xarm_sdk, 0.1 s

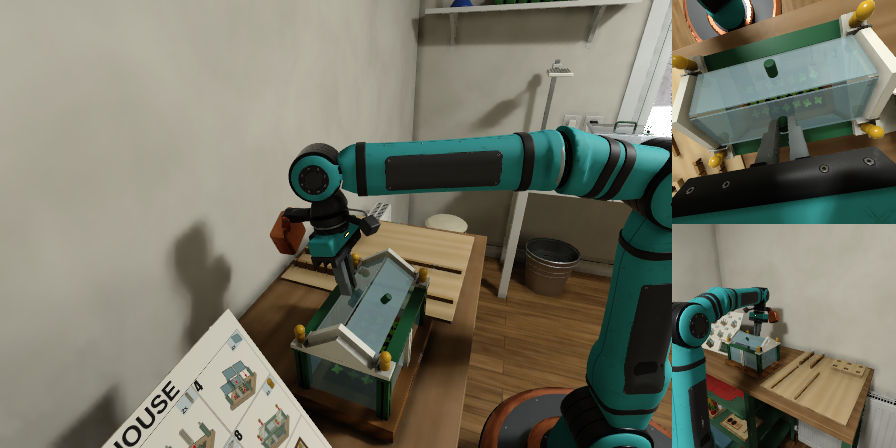R 608 160 185, -22 2 -98, 10 100 0, 12. Camera 423 697 620, 31 -83 -47, -94 -33 -4
arm.set_servo_cartesian([608.0, 159.6, 184.9, 180.0, -12.6, 174.4])
arm.set_gripper_position(96)

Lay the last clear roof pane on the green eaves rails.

arm.set_servo_cartesian([608.0, 159.1, 184.7, 180.0, -12.7, 174.4])
arm.set_gripper_position(204)
